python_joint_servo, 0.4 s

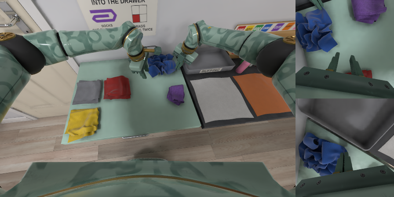R joints 93 21 -102 53 -104 78 -132, 651 -177 795, 7 14 -99, -64 -76 -15, 2. L joints 93 18 -95 83 -120 79 -63, 560 11 844, 12 -24 -96, -95 27 -18, 33. Torso joints 254. Base. Head 0 60. Camera 168 0 1271, 50 0 -87, 0 -100 0
right.servo_j([1.622, 0.370, -1.778, 0.923, -1.816, 1.358, -2.302])
right.gripper.move(0.002)
left.servo_j([1.629, 0.310, -1.650, 1.449, -2.091, 1.379, -1.104])
left.gripper.move(0.033)
torso.move(0.254)
base.move(0.000, 0.000, 0.000)
head.move(-0.001, 1.052)

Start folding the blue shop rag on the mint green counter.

right.servo_j([1.579, 0.469, -1.671, 0.943, -1.698, 1.356, -2.212])
right.gripper.move(0.000)
left.servo_j([1.633, 0.251, -1.660, 1.354, -2.073, 1.402, -1.135])
head.move(-0.001, 1.053)
